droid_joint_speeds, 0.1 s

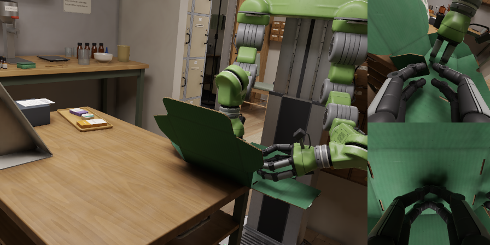R joints -26 22 47 41 56 -138 -14, 557 53 876, 0 7 -100, -6 100 7, 0, tips 19 -3 145, 18 6 146, -18 4 146, -18 -5 145. L joints 25 -6 64 38 111 -123 61, 555 165 916, 27 -88 -38, -89 -38 25, 12, tips 19 14 146, 18 -14 146, -18 -13 146, -18 13 146. Torso joints 656. Base. Camera 1355 527 1277, -74 -61 -30, -65 75 9

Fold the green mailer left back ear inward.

[0.00, 0.00, 0.00, 0.00, 0.00, 0.00, 0.00, 1.00, 0.000, 0.000, 0.000, 0.000, 0.000, 0.000, 0.000, 0.000, 0.000, 0.000, 0.000, 0.000, 0.27, 0.19, -0.07, -0.23, 0.19, -0.34, 0.00, 0.83, 0.000, 0.000, 0.000, 0.000, -0.012, 0.004, 0.000, 0.000, 0.000, 0.000, 0.000, 0.000, 0.000, 0.000, 0.000, 0.00]
